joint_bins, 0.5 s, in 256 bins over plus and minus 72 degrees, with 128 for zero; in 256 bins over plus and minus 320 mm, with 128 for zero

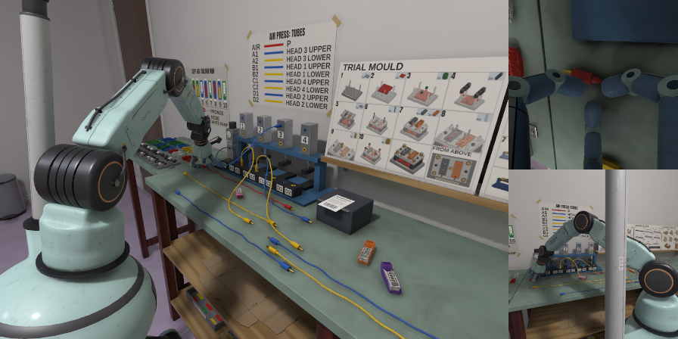R joints -41 48 72 7 24 155, 505 509 17, 26 42 -87, -47 -74 -49, 19, tips 0 -17 133, 16 8 132, -15 9 132. Torso joints 202. Base. Camera -111 -610 438, 60 73 -34, 77 -64 -2

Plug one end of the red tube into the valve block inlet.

134 124 132 158 135 77 35 128 128 128 128 128 128 128 128 128 128 128 128 128
